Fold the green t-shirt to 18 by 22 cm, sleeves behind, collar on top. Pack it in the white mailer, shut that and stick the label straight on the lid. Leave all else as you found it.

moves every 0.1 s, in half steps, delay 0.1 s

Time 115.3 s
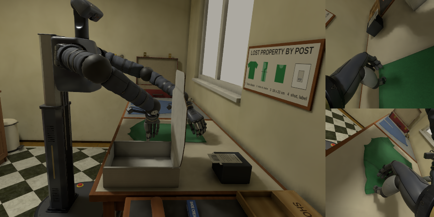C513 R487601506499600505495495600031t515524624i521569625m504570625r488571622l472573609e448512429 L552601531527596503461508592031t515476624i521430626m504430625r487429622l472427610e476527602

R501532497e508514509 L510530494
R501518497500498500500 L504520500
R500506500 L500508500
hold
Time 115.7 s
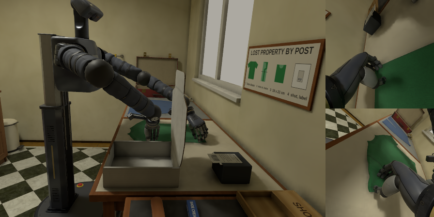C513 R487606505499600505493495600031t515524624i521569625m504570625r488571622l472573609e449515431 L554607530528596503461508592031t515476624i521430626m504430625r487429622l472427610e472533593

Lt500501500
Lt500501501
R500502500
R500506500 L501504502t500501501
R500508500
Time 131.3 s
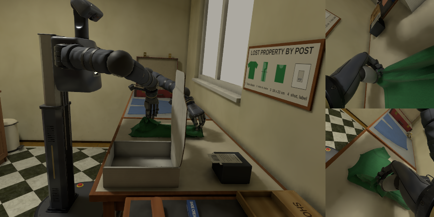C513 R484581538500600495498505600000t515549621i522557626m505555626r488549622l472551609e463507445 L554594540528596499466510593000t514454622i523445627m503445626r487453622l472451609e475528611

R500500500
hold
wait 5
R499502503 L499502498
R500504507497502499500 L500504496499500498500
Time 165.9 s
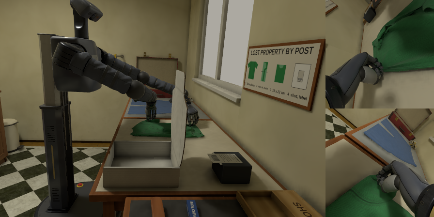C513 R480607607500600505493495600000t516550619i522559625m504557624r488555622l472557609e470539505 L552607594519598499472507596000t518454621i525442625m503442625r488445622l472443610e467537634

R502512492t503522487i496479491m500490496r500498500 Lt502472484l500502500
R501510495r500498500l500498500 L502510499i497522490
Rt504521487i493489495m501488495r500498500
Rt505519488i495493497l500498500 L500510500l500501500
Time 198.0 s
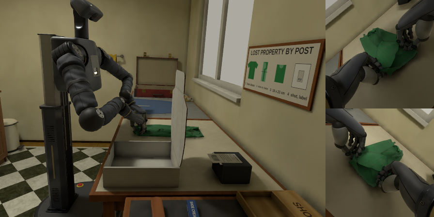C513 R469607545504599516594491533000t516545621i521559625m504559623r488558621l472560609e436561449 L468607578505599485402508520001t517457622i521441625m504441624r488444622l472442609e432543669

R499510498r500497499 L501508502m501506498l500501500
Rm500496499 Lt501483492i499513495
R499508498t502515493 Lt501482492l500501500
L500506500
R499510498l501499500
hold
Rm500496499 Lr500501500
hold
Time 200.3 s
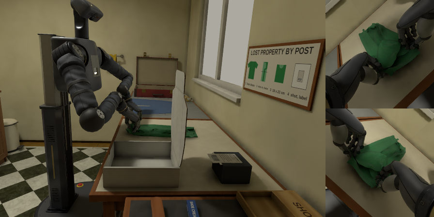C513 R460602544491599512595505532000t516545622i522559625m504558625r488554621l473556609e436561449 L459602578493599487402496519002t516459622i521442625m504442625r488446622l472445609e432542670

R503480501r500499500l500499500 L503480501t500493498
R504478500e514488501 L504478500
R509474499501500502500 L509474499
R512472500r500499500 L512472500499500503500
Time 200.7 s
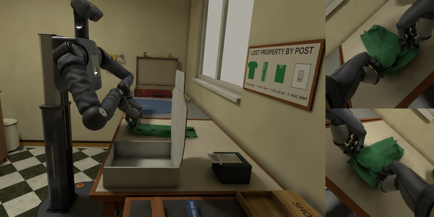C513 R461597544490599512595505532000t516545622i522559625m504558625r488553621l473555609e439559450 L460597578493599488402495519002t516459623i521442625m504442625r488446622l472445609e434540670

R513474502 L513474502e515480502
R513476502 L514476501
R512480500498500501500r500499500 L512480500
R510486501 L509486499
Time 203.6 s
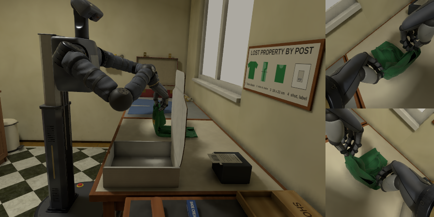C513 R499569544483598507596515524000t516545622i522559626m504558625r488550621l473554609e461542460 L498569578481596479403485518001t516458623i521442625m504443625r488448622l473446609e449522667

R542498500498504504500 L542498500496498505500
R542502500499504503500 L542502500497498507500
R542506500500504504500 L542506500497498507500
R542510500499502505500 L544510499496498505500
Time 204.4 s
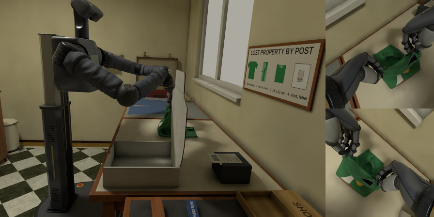C513 R518572544475597505595523518000t516545622i522559626m504558625r488550621l473554609e467539469 L518573578473592473404476515001t516458623i521442625m504443625r488448622l473446609e457524659

R539522500499504505500 L540520501496498505500
R538522501498504504500 L538522501496496505500
R536522502498504504500 L536522502496496505500
R534524503498502504500 L533524501496496505500
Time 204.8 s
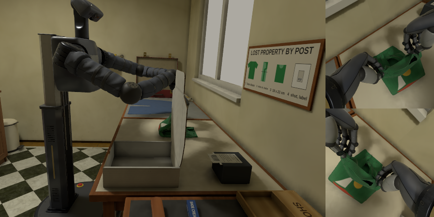C513 R526577544472596504595527515000t516545622i522559626m504558625r488550621l473554609e469538473 L525577578470590470405473514001t516458623i521442625m504443625r488448622l473446609e459525655

R533526501498502504500 L533526501499496505500
R532528499498504504500 L533528501499496505500
R531530500500504504500 L532532502496496505500
R529532501499504505500 L529534501496496505500
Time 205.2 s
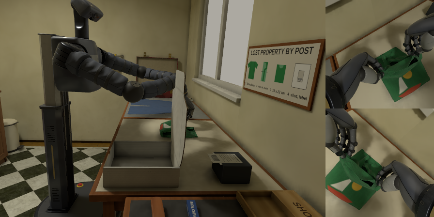C513 R533583544468595504594531513000t516545622i522559626m504558625r488550621l473554609e470537479 L533582578467588467406469512001t516458623i521442625m504443625r488448622l473446609e463528649

R527534502 L529534501498496504500
R524532502499502503500 L524532502498498504500t501490496
R521530499499502503500 L519530500498498504500
R516520500498502501500 L514522501
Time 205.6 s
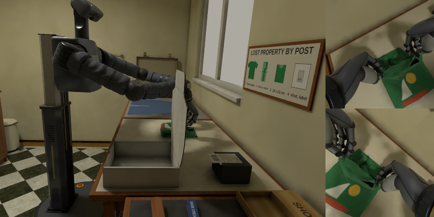C513 R539590544465593504593535511000t516545622i522559626m504558625r488550621l473554609e471537486 L538590578464586464407465511001t516458623i521442625m504443625r488448622l473446609e465531643

R509514499498502501500 L510514501498498501500
R504508500 L504506500
hold
L500500500
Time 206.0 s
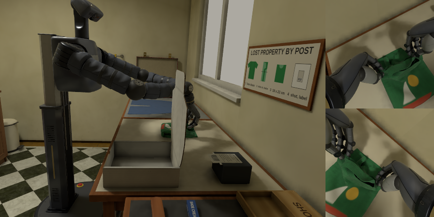C513 R541593544464593503593536510000t516545622i522559626m504558625r488550621l473554609e472537490 L540593578463585463407464510001t516458623i521442625m504443625r488448622l473446609e466533640

hold
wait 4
R500500500 L502500499501500502500
R503504501 L503504501
R504506500 L504506500500498504500
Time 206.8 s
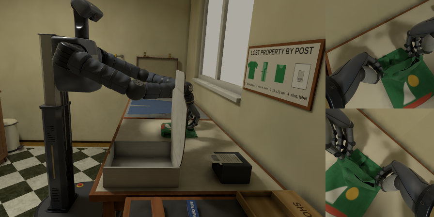C513 R541593544464593503593535510000t516545622i522559626m504558625r488550621l473554609e472537490 L540593579463585463407464510001t516458623i521442625m504443625r488448622l473446609e466533639

R504508500 L507510500
R507510500500502500500 L509510499500498504500
R509512499 L507512500501498506500
R509510499500502500500 L509512499501498506500
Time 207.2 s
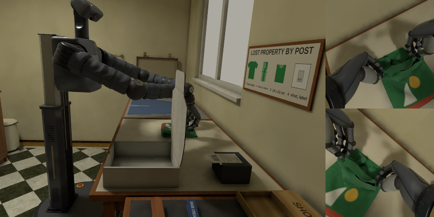C513 R542595544464593503593536509000t516545622i522559626m504557625r488550621l473554609e472537492 L542595579461584463408461509001t516458623i521442625m504443625r488448622l473446609e467533636

R509510499500502500500 L510512501501498506500
R509512499500502500500 L510512501501498506500
R509512499500502500500 L508512502501498506500
R507510500 L507512500500498504500
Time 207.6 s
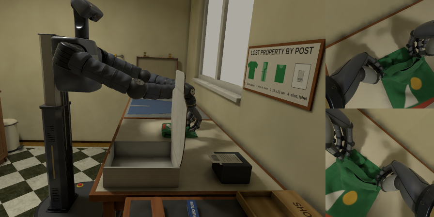C513 R544597544464593504593536508000t516545622i522559626m504557625r488550621l473554609e472536495 L544597579457582463410457507001t516458623i521442625m504443625r488448622l473446609e469533630

R504508500 L507510500500498504500
R504506500500502500500 L505508501
R504504500 L504504500501500502500
hold
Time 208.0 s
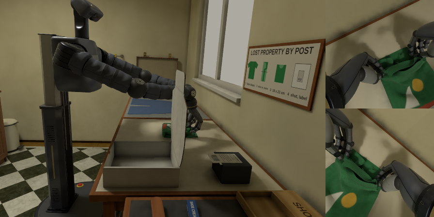C513 R545599544464593505593536507000t516545622i522559626m504557625r488550621l473554609e472536497 L545600579455581463412454506001t516458623i521442625m504443625r488448622l473446609e471533625

hold
hold
hold
R499500498499500498500t502521489i498482493m500493497 L500498500499500498500t501491497i500508498r500499500
R499498498500500496500t501510495i499489496m500496498r500504500l500503500 Lt500497499i500504499m500501500r500496500l499497500
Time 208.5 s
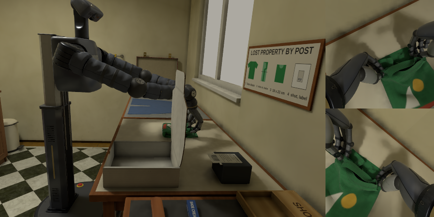C513 R546599544464593505593536507000t516545622i522559626m504557625r488550621l473554609e472536498 L545600579455581463412453506001t516458623i521442625m504443625r488448622l473446609e471533624

Rt500495501i500497499m500501500r500509501l500506500 L498496501500500496500t499505501i500499500m500498500r500493500l500494500
R498498501501500497500t499488502i501501499m500503500r500509501 L497496499500500496500t499508501i500497500m500496500r500492500
R498496501500500496500t499484503i500505500m500506501r500510501l500506500 L498496501500500496500t499511501i500494500m500494500r500492500l500493500
R500496500500500496500t499489502i500505501m500504501r500505500l500505500 L500496500500500496500t500506500i500496500m500497500r500496500
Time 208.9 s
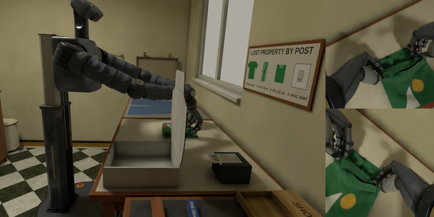C513 R546599544466594505594534507002t516541623i521558625m504559625r488557621l473559609e472537496 L545599579457582463411456506007t515463624i521441625m504441625r488442622l473441609e470534627

R499498498500500496500t500492500i500506500m500506500r500507500l500507500 L498496501500500496500t500506500i500494500m500495500r500494500l500492500
R497498499500500496500t500497500i500503500m500503500r500503500 L497496499500500496500t500503500i500497500m500497500r500496500l500495500
R498496501502500496500t500495500i500505500m500506500r500506500l500507500 L500496500499500494500t500506500i500494500m500494500r500494500l500494500
R500496500502500496500t500497500m500503500 L500496500t500504500i500497500m500497500r500497500e497494514
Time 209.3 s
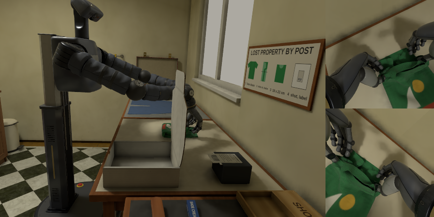C513 R545599544469595504595530507022t515528624i521565625m504565625r488565622l473567609e471538493 L545598579459583462409459506021t515471624i521435625m504435625r488434622l473433609e469534630

R500498500500500496500t500494500i500506500m500506500r500506500l500506500 L498496501500500496500t500506500i500494500m500494500r500494500l500494500
R500498500500500496500t500497500i500503500m500502500r500503500l500503500 L500494500500500496500t500503500i500497500m500497500r500497500l500497500
R499496498t500494500i500506500m500506500r500506500l500506500 L497496499500500496500t500506500i500494500m500494500r500494500l500494500
R499496498501500497500t500497500i500503500m500503500r500503500l500503500 L498496501500500496500t500504500i500497500m500497500r500497500l500497500
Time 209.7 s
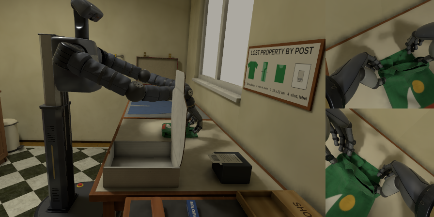C513 R546598544473596505596527507032t515523624i521571625m504571625r488571622l473573609e471539491 L545598579463585462408462506033t515477624i521429625m504429625r488429622l472427609e469533633

R498498501500500496500t500493500i500506500m500506500r500506500l500506500 L500496500500500496500t500506500i500494500m500494500r500494500l500494500
R498498501500500496500 L500496500500500496500
hold
hold
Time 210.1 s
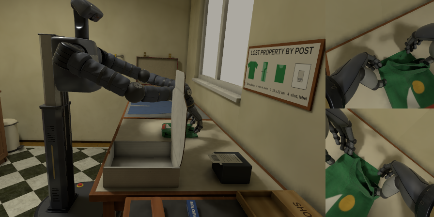C513 R545597544475597505597525507044t514517624i521577625m504577625r488577622l473579610e471540489 L545597579466586462406465506045t515483624i521423625m504423625r488423622l472421610e468533635

hold
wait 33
R502500499501500497500 L500496500499500498500
R506500499500500493500e500496493 L500494500
R509500499499500491500 L500490500501500497500
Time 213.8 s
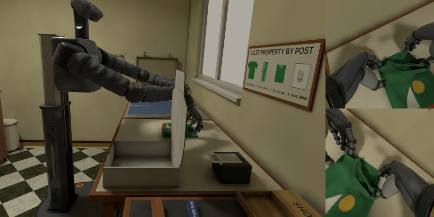C513 R546597544476597505597524507047t514516624i521578625m504577625r487578622l473580610e471540489 L545596579466586461406466507046t515484624i521422625m504422625r488422622l472420610e468533635

R513498499498500489500 L500486500501500497500
R516502500499500487500 L500484504501500495500
R519502500498500485500 L499482505501500495500
R519502500498500485500 L497482507501500495500
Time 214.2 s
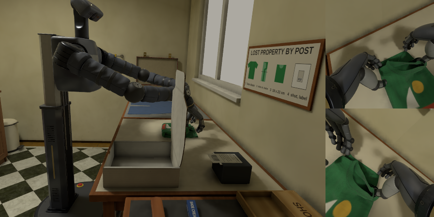C513 R549597544484599504599516507047t514516624i521578625m504578625r487578622l473580610e470539488 L545594580468587462405468506046t515484624i521422625m504422625r488422622l472420610e467532637

R519500500498500485500 L497482507501502495500
R519500500498502485500 L498484508503502493500
R519502500498502485500 L497484511502500492500
R520502502499502487500 L493486511502500492500
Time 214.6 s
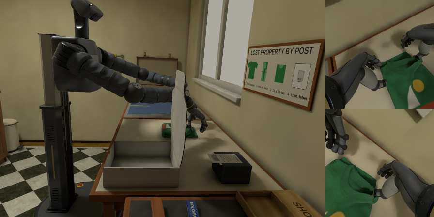C513 R554598544495600502600505506047t514516624i521578625m504578625r487578622l473580610e470540489 L545590581472589463404473506046t515484624i521422625m504422625r488422622l472420610e466531641

R520500502497502488500 L492486514505502492500
R520500502497504488500 L492486514505502492500
R519500500500504488500 L492486514503502493500
R519500500501504490500 L492488514504502495500
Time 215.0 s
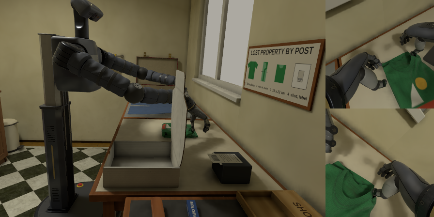C513 R558598544505600500600495504047t514516624i521578625m504578625r487578622l473580610e470541491 L544587584478591466403479506046t515484624i521422625m504422625r488422622l472420610e464529646

R518500499499502491500 L492488514506500494500
R517500501499502491500 L489488513506500494500
R517500501499504491500 L489488516504500495500
R514498501499504491500 L489490516504502495500
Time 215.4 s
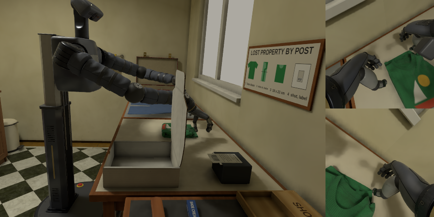C513 R563598544512599500599488502047t514516624i521578625m504578625r487578622l473580610e470541493 L542585587482594470402483506046t515484624i521422625m504422625r488422622l472420610e461528651

R513498499500502493500 L489492513504502495500
R509500499 L492494507502500496500
R507498500501500497500 L494496506
L498498504502500499500
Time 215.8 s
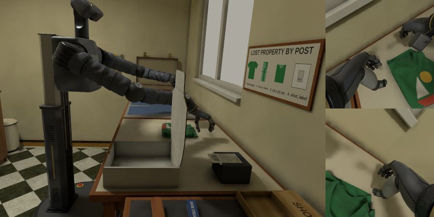C513 R566598544517599500599483500047t514516624i521578625m504578625r487578622l473580610e470540496 L540583591485595472401486506046t515484624i521422625m504422625r488422622l472420610e459527655

hold
hold
hold
R500496500 L491494505
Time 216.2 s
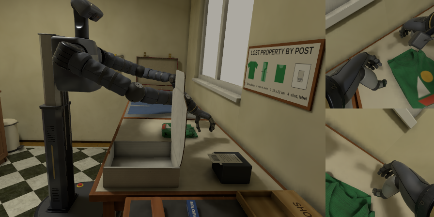C513 R566598544517598500598483500047t514516624i521578625m504578625r487578622l473580610e470540496 L540583591485595473401486506046t515484624i521422625m504422625r488422622l472420610e459527655

R498488501500502500500 L485488514502502496500
R496480505 L477480523505502492500
R492474507 L468476529505500492500
R490470506 L462470534505500492500
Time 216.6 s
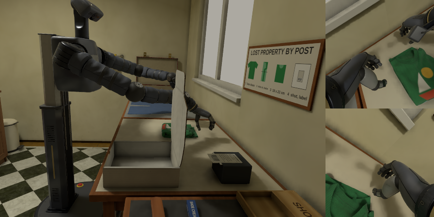C513 R566595545517598500598483500047t514516624i521578625m504578625r487578622l473580610e470540495 L536580595488596475401490507046t515484624i521422625m504422625r488422622l472420610e456526659

R488468507 L457468537506502491500
R485472509e504492484 L457470537508502490500e457476545
R481476511 L458472535506500491500e458474542
R478484511 L459474532505500492500
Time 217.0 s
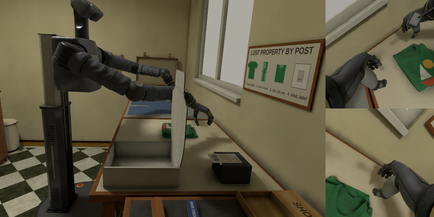C513 R562588547518598500598482500047t514516624i521578625m504578625r487578622l473580610e471538491 L526572604496598481400498507046t515484624i521422625m504422625r488422622l472420610e445520670

R476488510 L458478530506500494500
R469492514 L459482529506500494500
R461494517 L461484528506500494500
R449496517 L460484527504500495500
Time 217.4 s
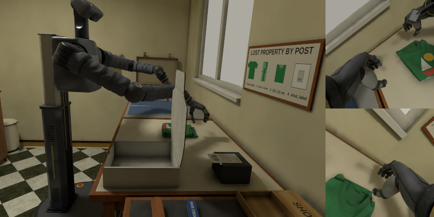C513 R557586550518598500598482499047t514516624i521578625m504578625r487578622l473580610e471539489 L519569610501599484400502507046t515484624i521422625m504422625r488422622l472420610e438518676

R442496516500498500500t501501500 L462484525505500497500
R433496517e491514477 L463486524505500497500
R429498517e489512478 L462488523505500497500
R427498518e489514481 L461488521504500495500
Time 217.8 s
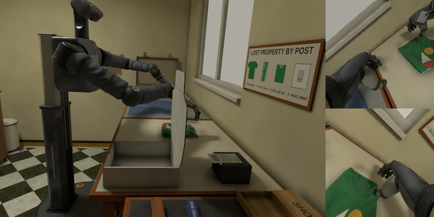C513 R544585553518598500598482500046t515516624i521578625m504578625r487578622l473580610e468543484 L511565616504599488400505507046t515484624i521422625m504422625r488422622l472420610e429515681

R428500516498498501500 L461488521504500495500
R431500514 L462488518505500497500
R435500511 L463490516505500497500
R437504508 L464492514505500497500
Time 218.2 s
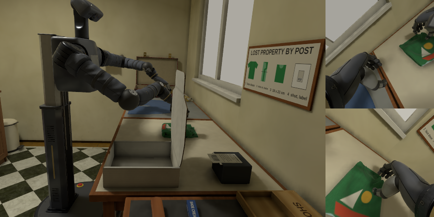C513 R526585557518598500598482501046t515517624i521578625m504578625r487578622l473580610e465548480 L501563621508599492401508507046t515484624i521422625m504422625r488422622l472420610e418511685

R439508507 L463492513506500494500
R439516507e487518494 L462492511506500494500
R440520506e487516494 L464492510505500497500
R447520504 L467494508505500497500
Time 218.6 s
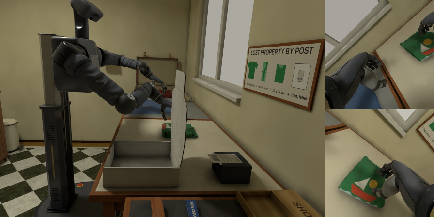C513 R514587558518598500598482501046t515517624i521578625m504578625r487578622l473580610e463551479 L494561623512599496401512507046t515484624i521422625m504422625r488422622l472420610e411509687

R454520502 L471496506505500497500
R466518502 L479498503
R477512500 L486498504502500499500
R487506501
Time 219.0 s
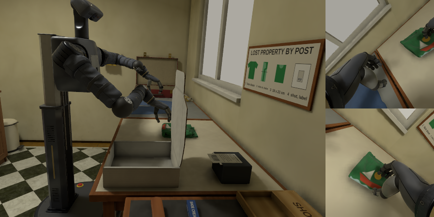C513 R505591559518598500598482501046t515517624i521578625m504578625r487578622l473580610e459555479 L489560625514599498401514507046t515484624i521422625m504422625r488422622l472420610e405506688

L498500501
hold
hold
R502500499502500499500t500499500
R503504498501500497500
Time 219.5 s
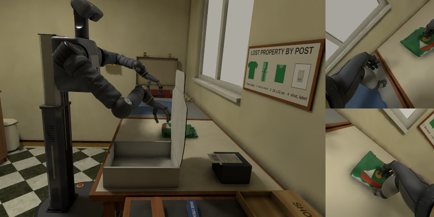C513 R504592559518598500598482501046t515516624i521578625m504578625r487578622l473580610e459556478 L488560625514599499401514507046t515484624i521422625m504422625r488422622l472420610e404506688

R503508498501500497500t500498500i500501500m500501500r500501500l500501500
R504510500501500497500t500499500
R503510498500500496500
R503510498500500496500t500498500i500502500m500502500r500502500l500502500
